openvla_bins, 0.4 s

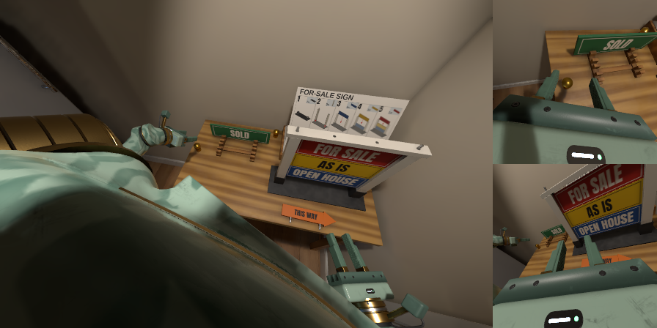R 234 190 415, -6 -74 67, 97 11 20, 36. L -265 -131 762, 41 -17 90, 84 45 -30, 58. Base. Head 38 58. Camera 717, 0 -53 -85

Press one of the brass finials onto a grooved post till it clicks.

128 128 128 128 128 128 82 125 129 128 130 126 127 134 128 128 128 128 128
